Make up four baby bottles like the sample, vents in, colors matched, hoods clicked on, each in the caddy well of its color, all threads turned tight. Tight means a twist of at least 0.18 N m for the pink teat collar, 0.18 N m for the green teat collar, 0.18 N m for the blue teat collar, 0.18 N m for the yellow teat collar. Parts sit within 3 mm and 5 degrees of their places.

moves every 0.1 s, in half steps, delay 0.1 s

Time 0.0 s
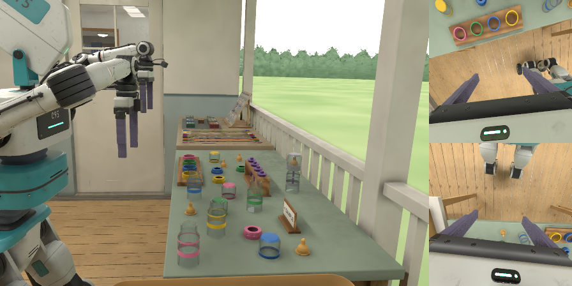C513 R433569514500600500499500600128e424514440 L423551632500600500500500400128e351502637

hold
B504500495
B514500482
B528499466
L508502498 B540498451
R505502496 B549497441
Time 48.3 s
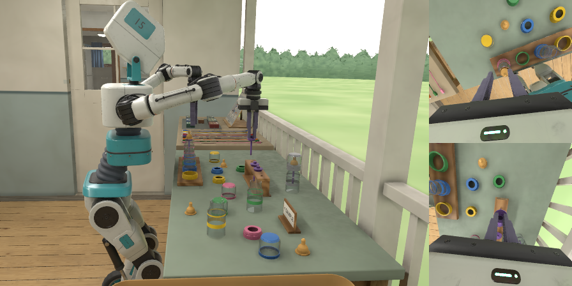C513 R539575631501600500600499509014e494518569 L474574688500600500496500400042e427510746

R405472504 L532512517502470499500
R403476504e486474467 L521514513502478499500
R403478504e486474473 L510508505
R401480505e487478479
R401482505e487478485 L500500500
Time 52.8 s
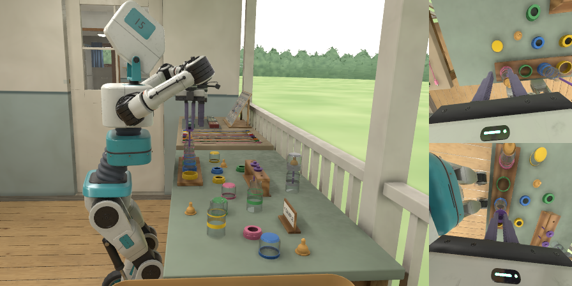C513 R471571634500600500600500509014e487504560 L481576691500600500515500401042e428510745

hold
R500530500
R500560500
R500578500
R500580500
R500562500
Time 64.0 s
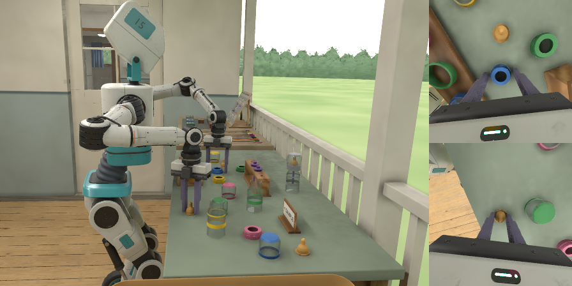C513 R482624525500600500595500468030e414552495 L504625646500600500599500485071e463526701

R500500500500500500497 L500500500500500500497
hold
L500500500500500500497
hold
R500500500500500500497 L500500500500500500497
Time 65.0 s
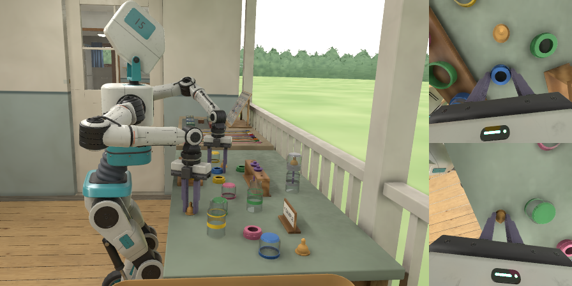C513 R482624525500600500595500468026e414552495 L504625646500600500599500485057e463526701

R500500500500500500508 L500500500500500500497
hold
R501500502500500500508
L500500500500500500496
R500500500 L500500500500500500508
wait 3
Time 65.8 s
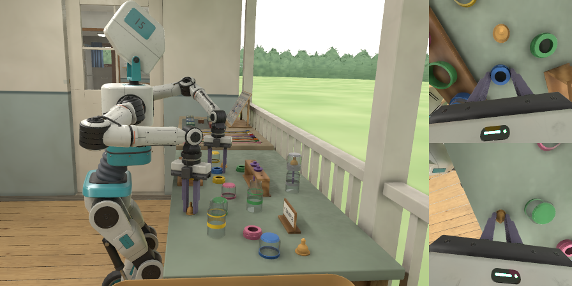C513 R482624526500600500595500468024e414552495 L504625646500600500599500485056e463526701

hold
R500476506 L498474501
R499452517 L493446504e488462510
R494438544 L482422516500502500500e478444523
R492434571 L468410526e470440538
R491438588 L458406534500502500500e461438550
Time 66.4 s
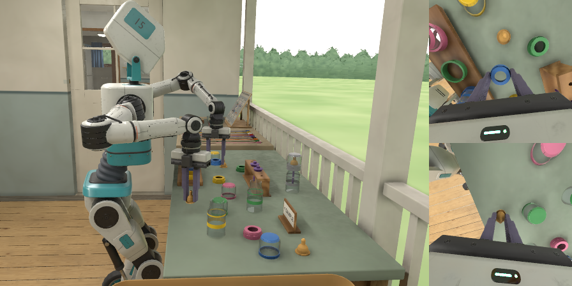C513 R482612535500600500595500468024e418551495 L500610649501600500599499484056e458516706

R489446593 L451410538501504502500e455442551
R489452595 L444418542e452450554
R491454599 L439422548501502502500e446452556
R491458601 L435426549501502502500
R489460602 L432432552501504502500
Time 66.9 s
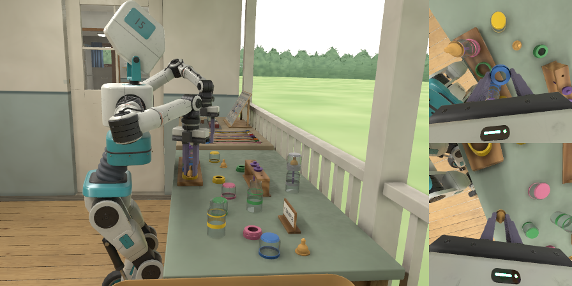C513 R479598561500600499595500468024e443544497 L485587661501600499598499481056e443501722

R490462603 L429436555
R490464603 L426440558501502502500
R490466603e601442570 L424448561501502502500
R490468605 L424460559501502504500
R490470605 L432484552501502504500e433504548
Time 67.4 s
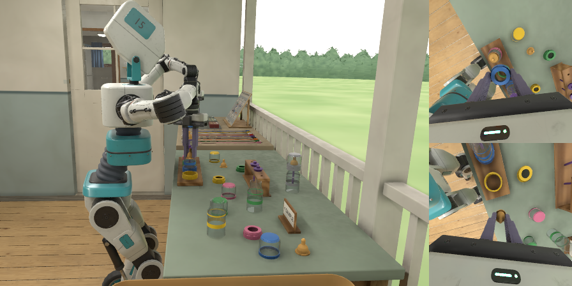C513 R476588589500600499595500468024e472529515 L465572676501600499598499479056e423497739

R488470606 L448506541501502502500
R490472605 L470510524
R491474607e549452604
R490478605
R490480603
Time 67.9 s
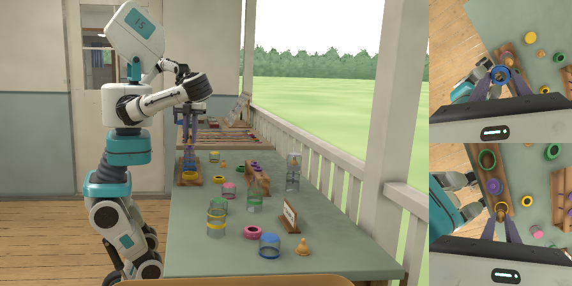C513 R473581618500600499595500468024e488516545 L457573682500600500598500478056e416499745

R491490593
R494500575
R498516542
R500530515
R500530500
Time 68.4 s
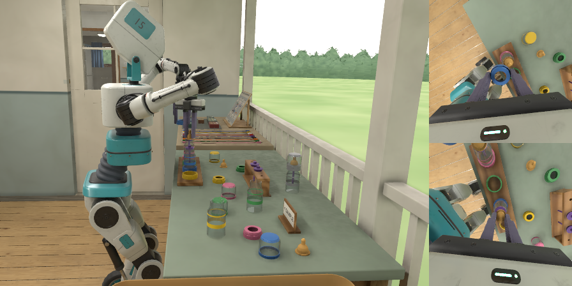C513 R471583634500600500595500468024e492514562 L457573682500600500598499478056e416499745

R501520498
R500510500
hold
hold
hold
R502514499
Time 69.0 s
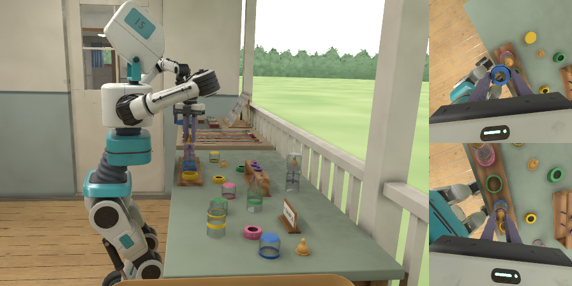C513 R471586634500600500595500468024e493516562 L457573682500600500598500478056e416499745

R502528499
R499526498e502504499
R500518500
L500500500
R499516498500500500508
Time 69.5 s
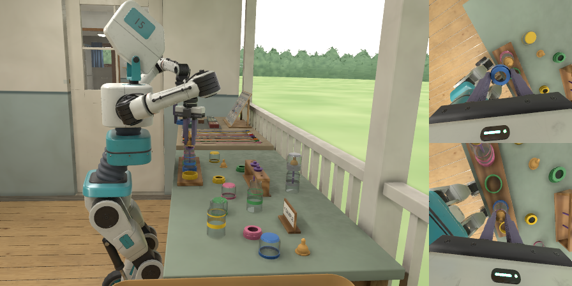C513 R471589634500600500595500468026e493517562 L457573682501600500598499478056e416499745

hold
R500504500500500500508
hold
R500502500500500500508
hold
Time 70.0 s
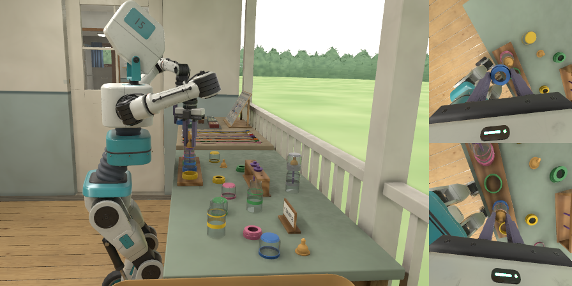C513 R471591634500600500595500468029e493517562 L457573682500600500598499478056e416499745

hold
R500500500498500501513 L500500500500500500490
hold
hold
R500500500
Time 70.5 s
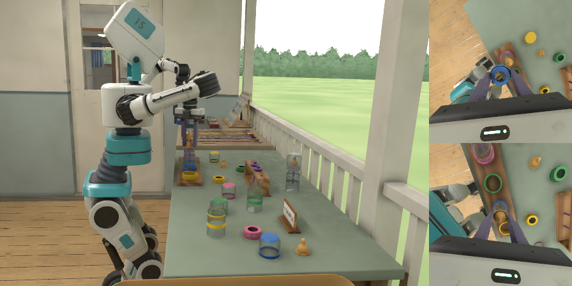C513 R471591634500600500595500468042e493517563 L457573682500600500598499478056e416499745

R500486500
R500462500
R506440492500502500538 L501494491
R516430476500504500500 L507484475
R532444453500506500500 L515480452
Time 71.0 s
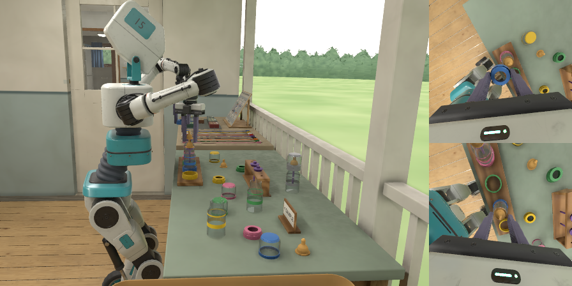C513 R472582633500600500595500468042e491513559 L458572681501600500598499478056e417497743

R549474429500508500500 L521482431
R559496413500510500500 L525488417
R562504408500512500500 L526492413e549474427
R562506408500512500500e466528410 L524494413e546478425
R560506409498510501500 L524496415e544484426
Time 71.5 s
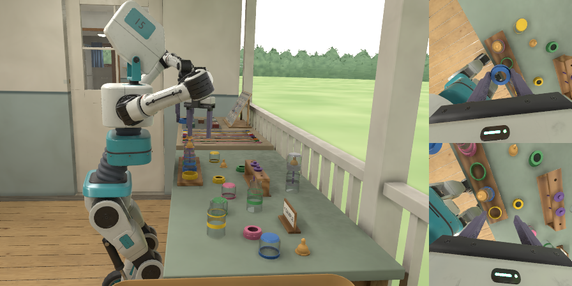C513 R487577612500600501591500459080e484520534 L464568660500600500598500478056e431490724

R562506408498510499500 L526502415e542490425
R562510410498510499500 L526506413
R562510410500512500500 L522510422
R560510410500512500500 L518516436
R560510410498510499500 L512524457
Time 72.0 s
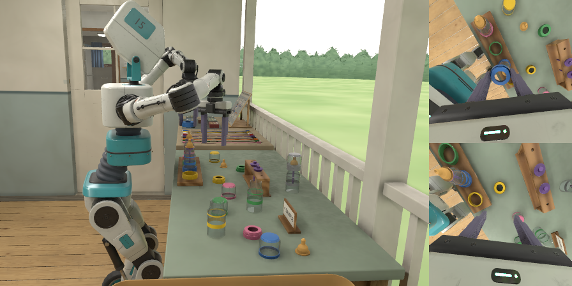C513 R503579587499600501587501450080e474528517 L470569638500600500598500478056e441490704

R560510410498510499500 L507532481
R562512410498512499500 L501532498
R562512410498512499500 L501526502
R560512410499510498500e483504486 L501516502
R563514412499510498500
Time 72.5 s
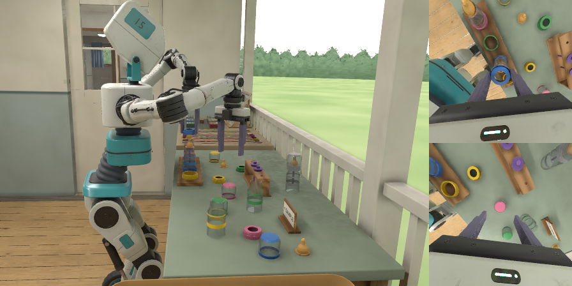C513 R520582562499600500581501441080e467533510 L471577634500600500598500478056e444492702

R563514412499510498500
R563518412498512499500
R557520418498510499500
R549524433498508499500
R534528454499506496500
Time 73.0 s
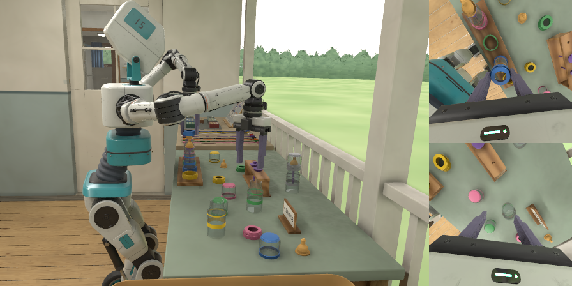C513 R536587538499600501575501434080e468535511 L471577634501600500598499478056e444492702

R518532482
R505530496
R502524501
R501514502
R501506502
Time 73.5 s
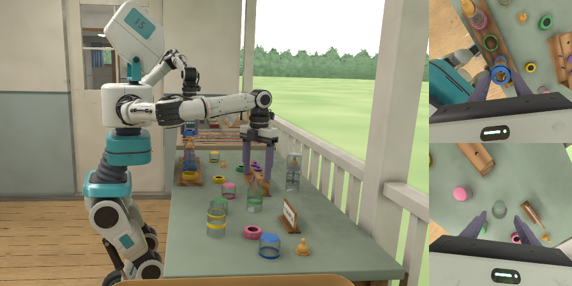C513 R539595534500600500574500432080e468537510 L471577634500600500598499478056e444492702

hold
hold
R499526504 L502528499e506504494
R496554507501500502500 L502554501501502502500e514514490
R497566505 L502564501
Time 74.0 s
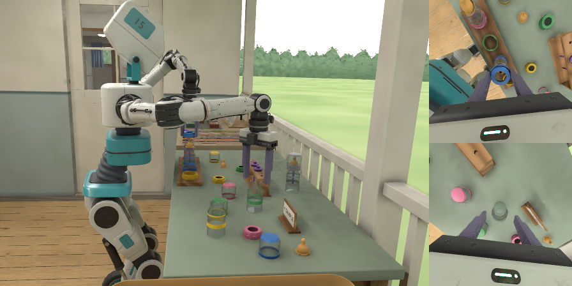C513 R538601535500600500574500432080e468538510 L471583634500600500597500477056e445493701

R501558502 L500558500500500500500
R500542500 L498544501
R498528501 L500530500
R500514500 L500518500
R500504500 L498512501500508500500
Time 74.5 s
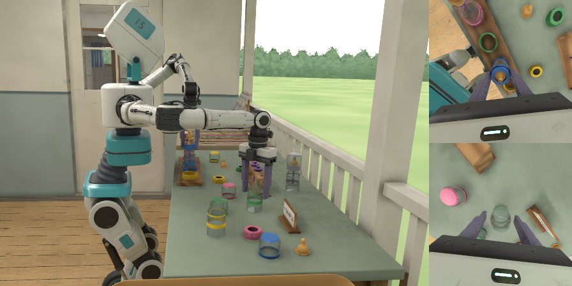C513 R538611535500600500574501432080e468541510 L471594634500600500597500477056e449497700

R500500500 L500506500500546500500
L500504500500586500500e517528516
L501506502500606500500
L500506500500610500500e520534517
L500506500500610500500
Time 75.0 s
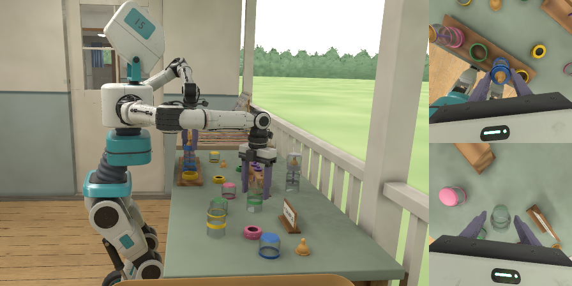C513 R538611535500600500574500432080e468541510 L471594634500600500556500417056e453504703

L501506502500610500500
L501506502500612500500e514534512
L501506502500612500500
L500506500500610500500
L501506502500610500500e512530505
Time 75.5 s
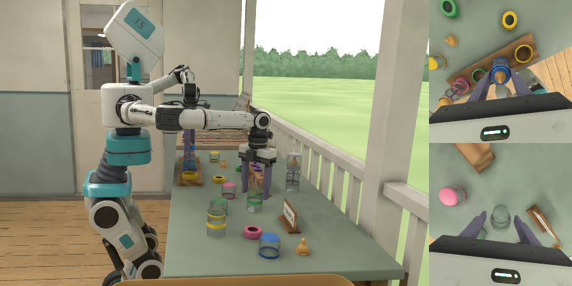C513 R538611535500600500574500432080e468541510 L471594634500600500457500410056e457513707

L501506502500610500500
L499506502500610500500
L499506502500612500500e507524504
L501506502502612499500
L501506502502610499500
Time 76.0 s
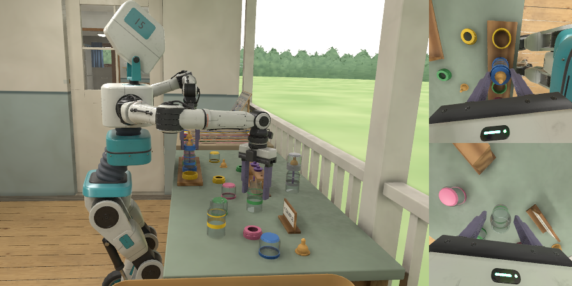C513 R538611535500600501574500432080e468541510 L471594634500600500400500491056e459520708

L501506502500610500500
L501506502500610500500e505520503
L501506502502610499500
L501506502502612499500
L501506502500612500500
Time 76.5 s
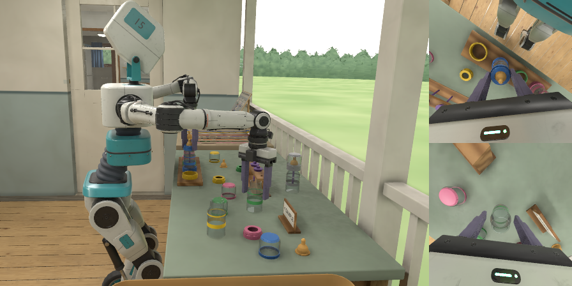C513 R538611535500600501574500432080e468541510 L471595634500600500433500574056e460524708

L501506502500610500500e504520501
L501506502500610500500
L501506502500610500500
L501506502500610500500e502516501
L501506502500612500500
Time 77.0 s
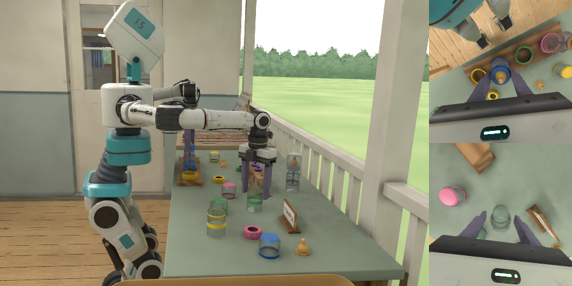C513 R538611535500600500574500432080e468541510 L471595634500600500539500592056e462531709

L501504502500604500500
L501504502500564500500
L500504500500524500500
hold
R500500500500500500460
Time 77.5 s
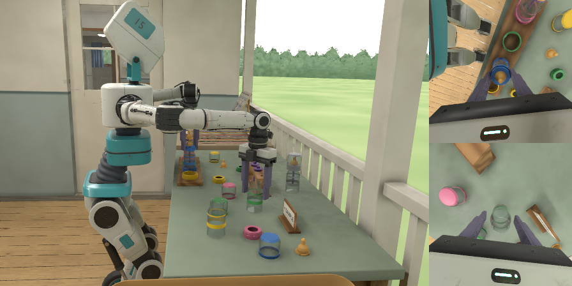C513 R538611535500600500574500432080e468541510 L471595634500600500579500562056e462533709

R500500500500500500460
R500500500500500500460
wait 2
R500500500500500500460
R500500500500500500490
R500500500500500500490
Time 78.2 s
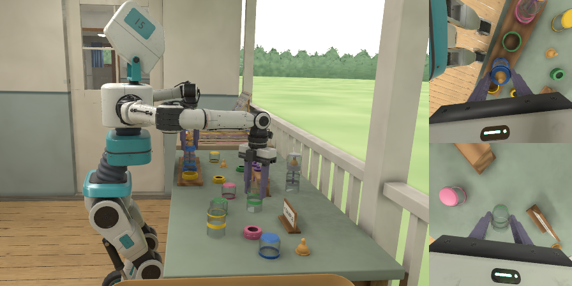C513 R538611535500600501574500432055e468541510 L471595634500600500579500562056e462533709

R500500500500500500490
hold
hold
hold
hold
L501504502500500500514
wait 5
R501490504 L500486500
R503468510 L500462500
